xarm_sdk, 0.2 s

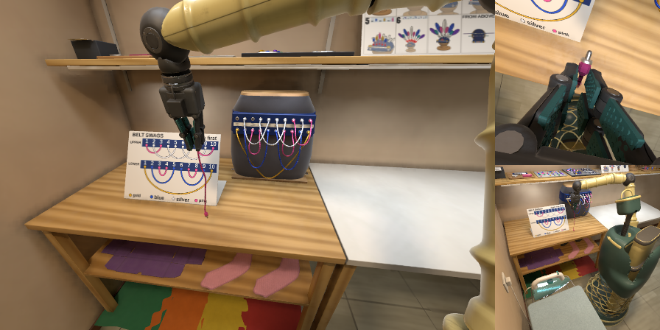R 608 59 1125, 23 -7 -97, -27 -96 0, 12. Head -9 28. Camera 140 -15 1289, 87 -14 -47, -16 -99 0
arm.set_servo_cartesian([607.7, 58.7, 1125.4, 179.9, -13.9, -15.5])
arm.set_gripper_position(89)
head.move(-9.0, 28.1)

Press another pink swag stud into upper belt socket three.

arm.set_servo_cartesian([607.7, 58.4, 1125.5, 179.9, -13.9, -15.5])
arm.set_gripper_position(0)
head.move(-8.9, 28.2)
